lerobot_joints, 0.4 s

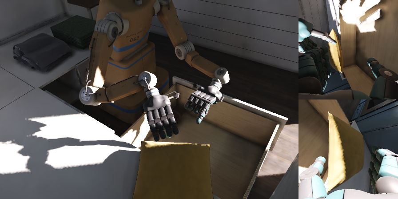R joints 29 48 126 1 -87 75, 670 -449 446, 69 -44 -57, 31 -54 79, 151, tips 0 -90 180, 43 86 183, 14 86 183, -14 86 183, -43 86 183. L joints 70 -1 54 66 -77 -80, 694 -197 361, -6 -91 -41, 2 41 -91, 126, tips 0 77 180, 43 -74 183, 14 -74 183, -14 -74 183, -43 -74 183. Torso joints 6. Camera 1057 -992 1263, -49 56 -67, 79 60 -7
{"right_j1.pos": 29.0, "right_j2.pos": 47.6, "right_j3.pos": 125.6, "right_j4.pos": 1.3, "right_j5.pos": -86.6, "right_j6.pos": 74.8, "right_grip.pos": 96, "right_thumb_x.pos": 0.0, "right_thumb_y.pos": -90.1, "right_thumb_z.pos": 180.2, "right_index_x.pos": 42.7, "right_index_y.pos": 86.3, "right_index_z.pos": 183.3, "right_middle_x.pos": 14.2, "right_middle_y.pos": 86.3, "right_middle_z.pos": 183.3, "right_ring_x.pos": -14.2, "right_ring_y.pos": 86.3, "right_ring_z.pos": 183.3, "right_little_x.pos": -42.7, "right_little_y.pos": 86.3, "right_little_z.pos": 183.3, "left_j1.pos": 70.1, "left_j2.pos": -1.0, "left_j3.pos": 54.4, "left_j4.pos": 65.5, "left_j5.pos": -76.6, "left_j6.pos": -80.0, "left_grip.pos": 80, "left_thumb_x.pos": 0.0, "left_thumb_y.pos": 77.4, "left_thumb_z.pos": 180.2, "left_index_x.pos": 42.7, "left_index_y.pos": -74.2, "left_index_z.pos": 183.3, "left_middle_x.pos": 14.2, "left_middle_y.pos": -74.2, "left_middle_z.pos": 183.3, "left_ring_x.pos": -14.2, "left_ring_y.pos": -74.2, "left_ring_z.pos": 183.3, "left_little_x.pos": -42.7, "left_little_y.pos": -74.2, "left_little_z.pos": 183.3, "t1.pos": 6.0}

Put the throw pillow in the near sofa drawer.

{"right_j1.pos": 25.4, "right_j2.pos": 28.6, "right_j3.pos": 117.9, "right_j4.pos": -22.3, "right_j5.pos": -78.2, "right_j6.pos": 57.9, "right_grip.pos": 97, "right_thumb_x.pos": 0.0, "right_thumb_y.pos": -89.6, "right_thumb_z.pos": 180.8, "right_index_x.pos": 42.7, "right_index_y.pos": 86.6, "right_index_z.pos": 183.2, "right_middle_x.pos": 14.2, "right_middle_y.pos": 86.6, "right_middle_z.pos": 183.2, "right_ring_x.pos": -14.2, "right_ring_y.pos": 86.6, "right_ring_z.pos": 183.2, "right_little_x.pos": -42.7, "right_little_y.pos": 86.6, "right_little_z.pos": 183.2, "left_j1.pos": 70.1, "left_j2.pos": -1.0, "left_j3.pos": 54.2, "left_j4.pos": 65.6, "left_j5.pos": -76.5, "left_j6.pos": -80.1, "left_grip.pos": 80, "left_thumb_x.pos": 0.0, "left_thumb_y.pos": 77.0, "left_thumb_z.pos": 180.0, "left_index_x.pos": 42.7, "left_index_y.pos": -74.6, "left_index_z.pos": 183.2, "left_middle_x.pos": 14.2, "left_middle_y.pos": -74.6, "left_middle_z.pos": 183.2, "left_ring_x.pos": -14.2, "left_ring_y.pos": -74.6, "left_ring_z.pos": 183.2, "left_little_x.pos": -42.7, "left_little_y.pos": -74.6, "left_little_z.pos": 183.2, "t1.pos": 6.1}
